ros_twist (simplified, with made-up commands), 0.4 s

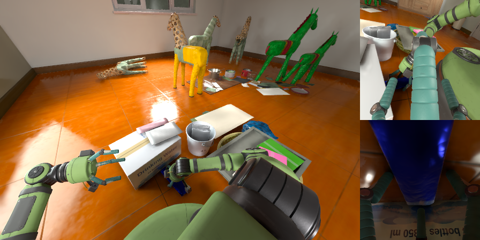R 384 -252 17, 38 1 -93, -46 87 -18, 88. L 438 -67 303, -49 -87 -6, -65 32 69, 90. Head -43 39. Camera 112 -58 704, 56 -53 -63, -68 -73 0

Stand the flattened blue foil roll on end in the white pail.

right_twist: {linear: {x: 0.000, y: 0.000, z: 0.000}, angular: {x: 0.00, y: 0.00, z: 0.00}}
right_gripper: {position: 0.072}
left_twist: {linear: {x: 0.000, y: 0.000, z: 0.000}, angular: {x: 0.00, y: 0.00, z: 0.00}}
left_gripper: {position: 0.090}
head: {pan: 0.00, tilt: 0.00}
